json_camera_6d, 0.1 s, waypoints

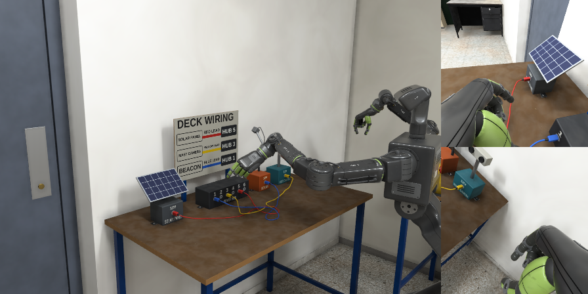R 766 -81 2169, 0 98 22, -81 -13 57, 17, tips 15 24 124, 15 70 126, 6 44 74, -10 40 66, -21 39 60. L 65 116 1717, -48 67 57, 65 -16 74, 53, tips 16 0 124, 15 -93 125, 6 -43 74, -10 -40 66, -21 -39 59. Base. Camera 692, 0 -97 -23
{"right": {"position": [0.766, -0.081, 2.169], "rotation": [-0.585, 0.174, -0.792, -0.811, -0.131, 0.570], "gripper": 0.017, "thumb": [0.015, 0.024, 0.124], "index": [0.015, 0.070, 0.126], "middle": [0.006, 0.044, 0.074], "ring": [-0.010, 0.040, 0.066], "little": [-0.021, 0.039, 0.060]}, "left": {"position": [0.065, 0.116, 1.717], "rotation": [-0.587, -0.725, 0.360, 0.651, -0.160, 0.742], "gripper": 0.053, "thumb": [0.016, 0.000, 0.124], "index": [0.015, -0.093, 0.125], "middle": [0.006, -0.043, 0.074], "ring": [-0.010, -0.040, 0.066], "little": [-0.021, -0.039, 0.059]}, "base": [0.000, 0.000, 0.000]}

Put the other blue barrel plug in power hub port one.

{"done": true}
